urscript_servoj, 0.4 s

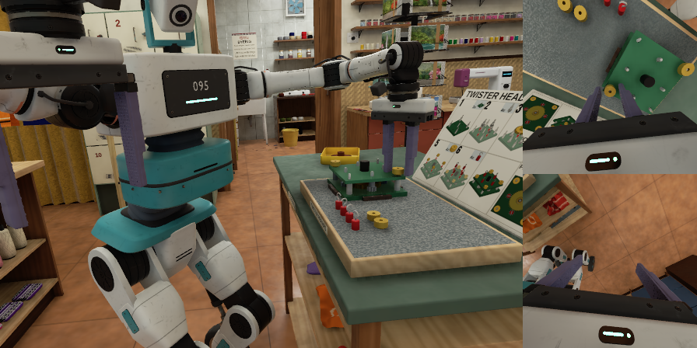R joints -3 110 25 116 -63 100 -147, 330 -386 219, 0 0 -100, 0 -100 0, 128. L joints 94 44 -87 85 -87 96 -63, 522 263 101, 0 0 -100, -97 25 0, 42. Torso joints 263. Base. Camera 707 -564 333, -56 78 -28, 82 57 -6
servoj([-0.0474, 1.9117, 0.4277, 2.0200, -1.0954, 1.7393, -2.5679]) # right
rq_move(0) # right
servoj([1.6475, 0.7743, -1.5209, 1.4901, -1.5262, 1.6821, -1.1004]) # left
rq_move(172) # left
set_torso([0.263])
set_base([0.000, 0.000, 0.0000])

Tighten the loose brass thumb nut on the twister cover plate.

servoj([-0.0488, 1.9037, 0.4221, 2.0277, -1.1042, 1.7345, -2.5649]) # right
servoj([1.6394, 0.7742, -1.5208, 1.4867, -1.5274, 1.6772, -0.1346]) # left
set_torso([0.267])
set_base([0.000, 0.000, -0.0004])
